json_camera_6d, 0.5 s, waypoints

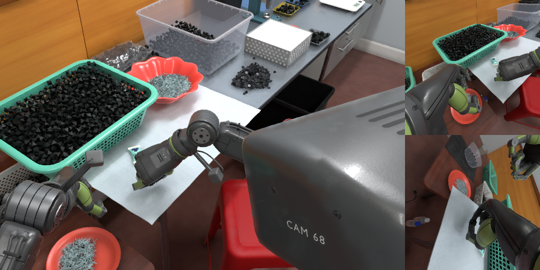R -132 117 912, -29 42 86, -82 36 -45, 3, tips 18 33 106, 18 58 108, 6 45 63, -10 43 56, -22 42 51. L -214 126 739, 37 47 80, 59 55 -59, 23, tips 16 -20 106, 16 -73 107, 6 -43 75, -10 -40 66, -21 -39 59. Camera 725, 4 -74 -67
{"right": {"position": [-0.132, 0.117, 0.912], "rotation": [0.500, 0.832, -0.240, -0.818, 0.362, -0.448], "gripper": 0.003, "thumb": [0.018, 0.033, 0.106], "index": [0.018, 0.058, 0.108], "middle": [0.006, 0.045, 0.063], "ring": [-0.010, 0.043, 0.056], "little": [-0.022, 0.042, 0.051]}, "left": {"position": [-0.214, 0.126, 0.739], "rotation": [0.721, -0.689, 0.073, 0.587, 0.553, -0.591], "gripper": 0.023, "thumb": [0.016, -0.020, 0.106], "index": [0.016, -0.073, 0.107], "middle": [0.006, -0.043, 0.075], "ring": [-0.010, -0.040, 0.066], "little": [-0.021, -0.039, 0.059]}}

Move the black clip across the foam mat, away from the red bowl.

{"right": {"position": [-0.135, 0.133, 0.918], "rotation": [0.502, 0.831, -0.240, -0.816, 0.363, -0.450], "gripper": 0.000, "thumb": [0.018, 0.039, 0.103], "index": [0.020, 0.049, 0.102], "middle": [0.006, 0.045, 0.063], "ring": [-0.010, 0.043, 0.056], "little": [-0.021, 0.041, 0.051]}, "left": {"position": [-0.214, 0.126, 0.739], "rotation": [0.721, -0.689, 0.074, 0.588, 0.552, -0.591], "gripper": 0.023, "thumb": [0.016, -0.020, 0.106], "index": [0.016, -0.073, 0.107], "middle": [0.006, -0.043, 0.075], "ring": [-0.010, -0.040, 0.066], "little": [-0.021, -0.039, 0.059]}}
